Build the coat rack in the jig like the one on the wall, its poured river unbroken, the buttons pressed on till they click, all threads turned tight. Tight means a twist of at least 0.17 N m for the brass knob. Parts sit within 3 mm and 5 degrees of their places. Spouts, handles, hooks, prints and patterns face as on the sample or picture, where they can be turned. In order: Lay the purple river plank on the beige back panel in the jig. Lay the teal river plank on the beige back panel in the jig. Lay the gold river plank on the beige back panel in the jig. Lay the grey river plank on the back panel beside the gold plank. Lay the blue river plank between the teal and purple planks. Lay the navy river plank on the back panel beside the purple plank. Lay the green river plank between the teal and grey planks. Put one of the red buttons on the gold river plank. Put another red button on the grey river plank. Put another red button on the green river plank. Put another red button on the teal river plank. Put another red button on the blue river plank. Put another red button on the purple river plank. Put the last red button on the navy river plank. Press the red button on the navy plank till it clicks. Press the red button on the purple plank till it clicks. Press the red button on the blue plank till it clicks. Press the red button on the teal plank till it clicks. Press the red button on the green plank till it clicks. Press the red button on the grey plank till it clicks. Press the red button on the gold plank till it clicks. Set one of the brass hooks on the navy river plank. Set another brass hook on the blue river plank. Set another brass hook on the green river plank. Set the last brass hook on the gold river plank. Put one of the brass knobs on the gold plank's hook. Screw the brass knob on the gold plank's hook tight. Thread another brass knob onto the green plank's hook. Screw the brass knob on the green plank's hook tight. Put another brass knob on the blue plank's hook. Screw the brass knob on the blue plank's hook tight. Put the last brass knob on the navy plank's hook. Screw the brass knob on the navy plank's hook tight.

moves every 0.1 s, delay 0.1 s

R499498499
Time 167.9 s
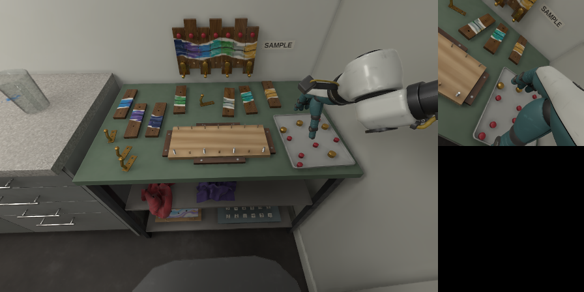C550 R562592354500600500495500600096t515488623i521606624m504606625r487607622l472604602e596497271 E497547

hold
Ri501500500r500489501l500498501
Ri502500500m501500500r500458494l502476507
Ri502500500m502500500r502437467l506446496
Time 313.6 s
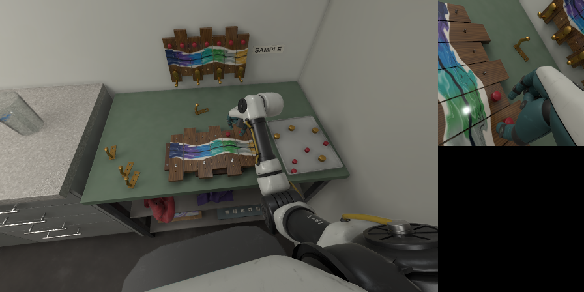C554 R520649379500600500429500571026t515518624i515575625m507544571r490540563l478539556e540622288 E486554

R550503476500478500500r500500502l501500502
R549504476500478500500r500500502
R549504476499478500500l500500502
R548504477499478500500l500500502
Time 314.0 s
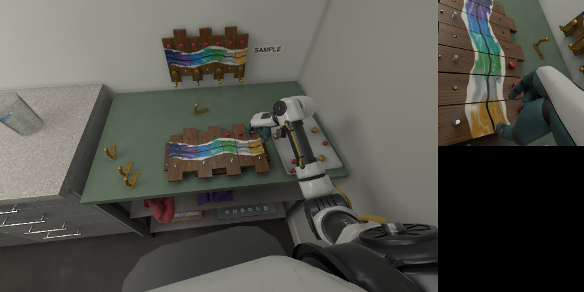C554 R543651368501600501409500541026t515518624i515575625m507543574r490540566l479539558e572617283 E486554

R548504477499478500500
R548504477500478501500
R547505477500479501500
R544504479500480500500
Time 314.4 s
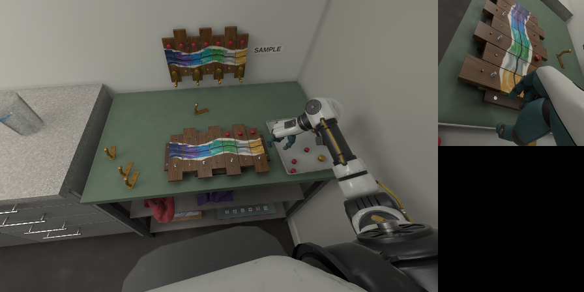C554 R563654359500600501401500510026t515518624i515575625m507543574r490540566l479539559e590608280 E486554

R537503482499483500500
R528502486499487500500
R519501490500491500500
R509500494500495499500
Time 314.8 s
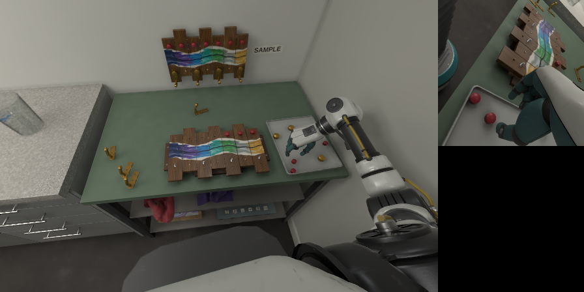C554 R576655353499600500400499491026t515518624i515575625m507543574r490540566l479539559e596602280 E486554

R503499498
hold
R499499500500500500500
hold
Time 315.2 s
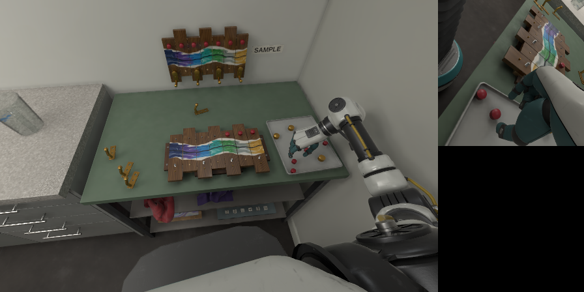C554 R577656353500600500401500489026t515518624i515575625m507543574r490540566l479539559e596602280 E486554

R499498499
R499502499t500505500i500495500
R499510499
R498517499t500505500i500495500
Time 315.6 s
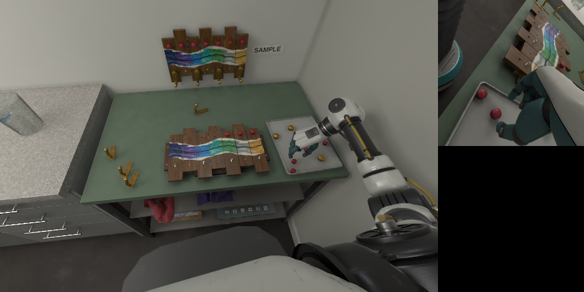C554 R577657353500600500401500489022t515520625i515572626m507543574r490540566l479539559e596602280 E486554

R498518500t500505500i500495500
R499515500t500504500i500495500
R499511499t500505500i500495500
R499506499t500505500i500495500
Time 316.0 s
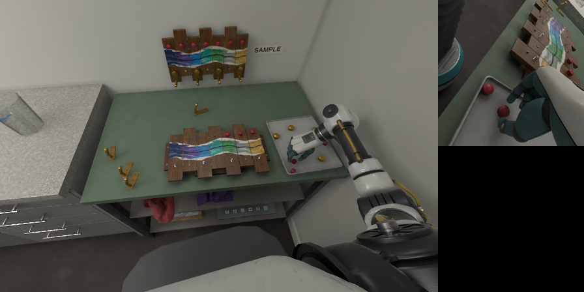C554 R577665353500600500401500489013t515527625i515566626m507543574r490540566l479539559e591606281 E486554

R499502499t500505500i500495500
Rt500505500i500494500
Rt500505500i501494500
Rt500503499i501496499
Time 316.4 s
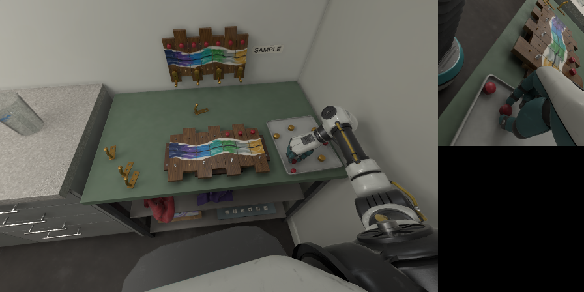C554 R577665353500600500401500489007t515531625i515562626m507543574r490540566l479539559e591606281 E486554

Rt500507498i501492497m500500498r500500498l500500499
Rt501512496i502488495m500500497r500500497l501500497
Rm500500497
Rt502513496i502489496m500500497r500500497l501501497
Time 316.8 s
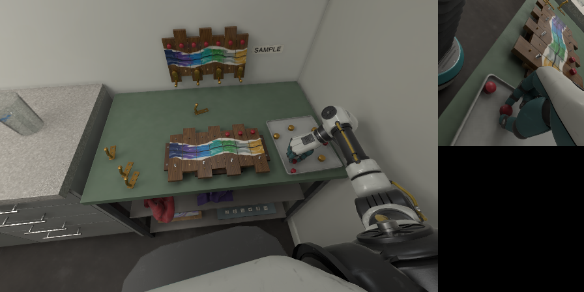C554 R577666353500600500401500489005t515531625i516560625m507543572r490540564l479539558e591606281 E486554

Ri501489497m500500497r500500497
Rm500500497l500500498
R499498499t501512497m500500497r500500497l500500498
R499496499
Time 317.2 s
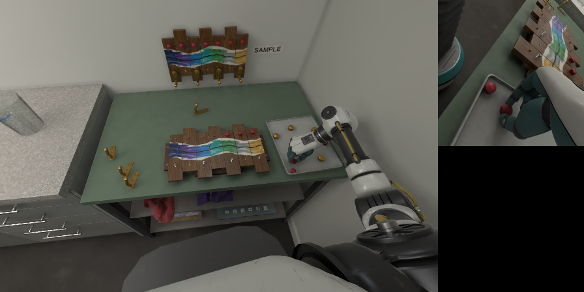C554 R577666353500600500401500489005t515532624i515561626m507543568r490540560l479540554e591606281 E486554

R497493500i502488496m500500497r500501497l500501498
R488486504
R476479508
R461478513m500501498r499501498l500501499
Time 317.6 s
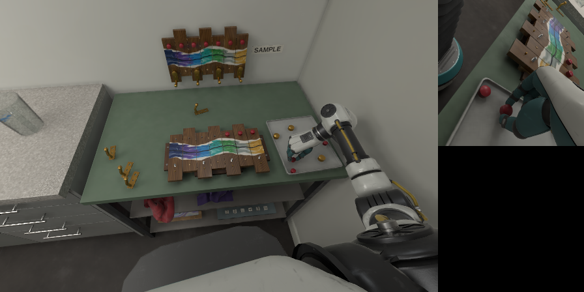C554 R573662354500600500401500489005t515531625i516560625m507543565r490541558l479540552e591606281 E486554

R452481516
R447483517
R448483518r500502499l500501499
R447486518
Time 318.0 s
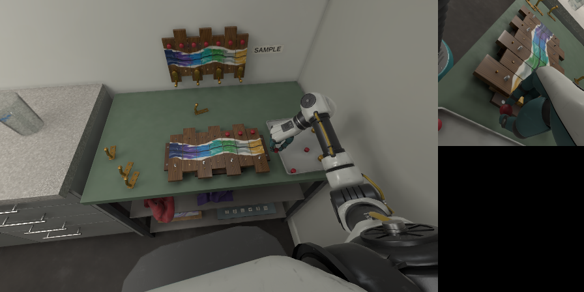C554 R554655361500600500401500489006t515531625i516560625m507545563r490542556l478541552e580611287 E486554

R446489518
R445493518
R445494518
R444495518
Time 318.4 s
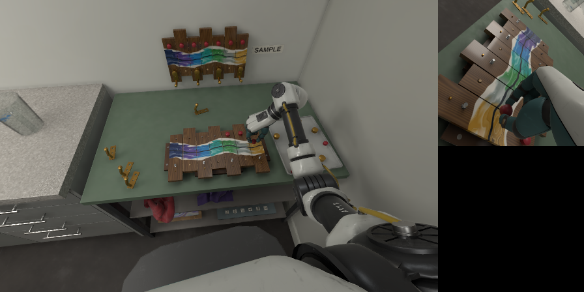C554 R532651369500600500401500489006t515531625i516560625m507545563r490543556l478542551e560614296 E486554

R444495518
R445495518
R447496517
R452500515
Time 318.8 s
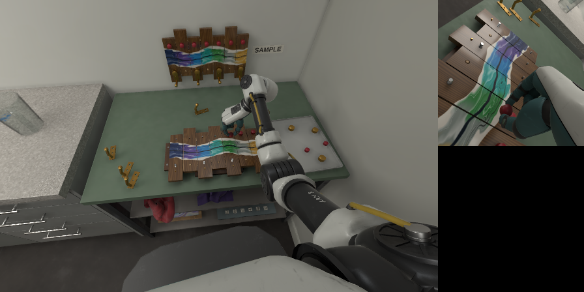C554 R509650377500600500401500489006t515531625i516560625m507545563r490543556l478542551e539610304 E486554

R461506512
R477510507
R489511503
R497507500
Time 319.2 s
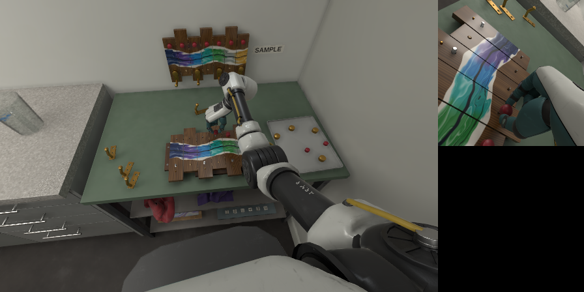C554 R496653381500600500401500489006t515531625i516560625m507545563r490543556l478542551e528602309 E486554

hold
hold
R499502499
R499505499
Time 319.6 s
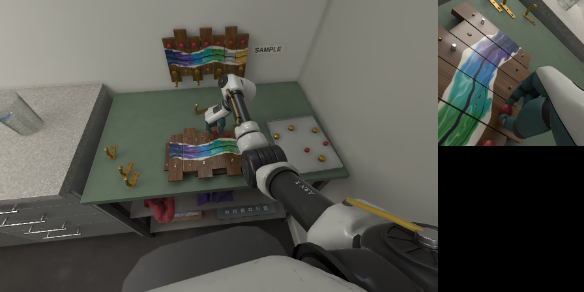C554 R495655382500600500401500489006t515531625i516560625m507545563r490543556l478542551e527602309 E486554

R499505499
R499502499
R499501499
R500501498
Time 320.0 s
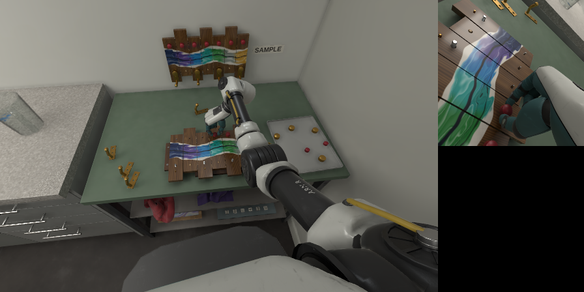C554 R495657382500600500401500489006t515531625i516560625m507545563r490543556l478542551e527601310 E486554

hold
hold
R499498499
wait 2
R499500499t501506498i501494498
Rt501500500i500499500
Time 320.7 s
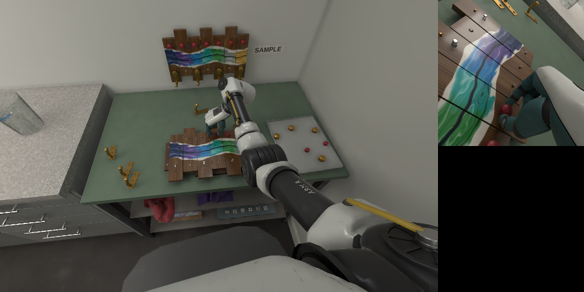C554 R495658382500600500401500489006t515531625i516560625m507545563r490543556l478542551e527601310 E486554

Rt500498500i500502500
R499495499t500496500i500504500
R499489498t500490500i500511500m500500502r500499502l500499501
R501483498500501500500t500488500i500513500m500499505r500496504l501498505
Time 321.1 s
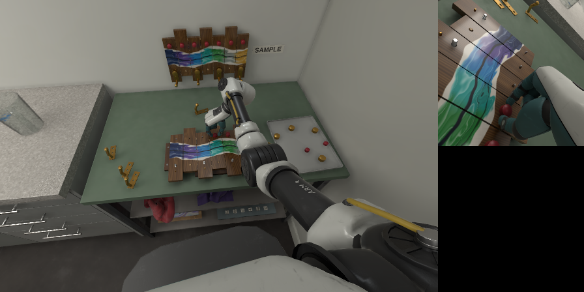C554 R495657382500600500401500489011t515528625i516564625m507545563r490543556l478542551e527602309 E486554

R509478497500505500500t500492500m499500506r500499505l500499503
R520477496500511500500m499500506r500499503l501498505
R537485493500519500500m500500506r500501504l500500503
R549495491500526500500r500500504
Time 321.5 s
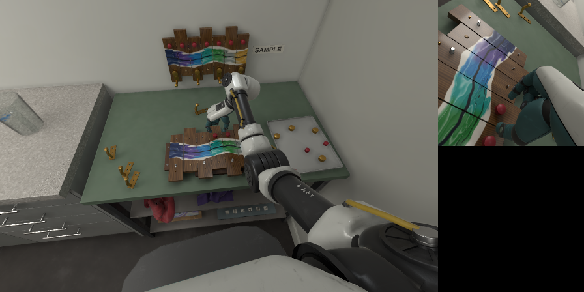C554 R499650381500600500400500497026t515518625i516575626m506544570r490541560l478540555e530606307 E486554

R555501490499529500500t500501500l500500502
R555502491500529500500r500500502
R555503491500529500500
R554503491500530500500r500499501l501500501
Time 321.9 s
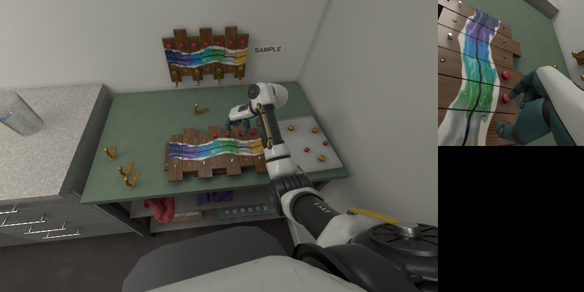C554 R523650378500600500408500540026t515519625i516575626m507544574r490541565l478540558e553618292 E486554

R554503491500530500500r500499501
R554503491500529500500l501499501
R556503490500530500500
R555502491500530500500
